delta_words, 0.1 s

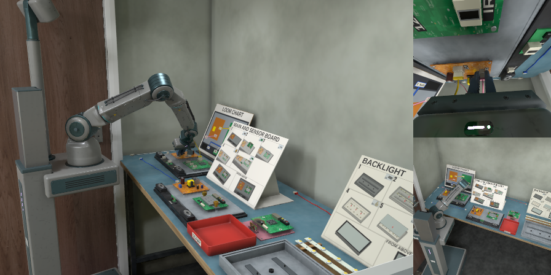R -145 558 2008, -29 72 63, -90 1 -43, 11. Base. Camera 1431, 0 23 97, 100 0 0

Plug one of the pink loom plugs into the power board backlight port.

R right 0 tipaway 0 open 13 B500500500
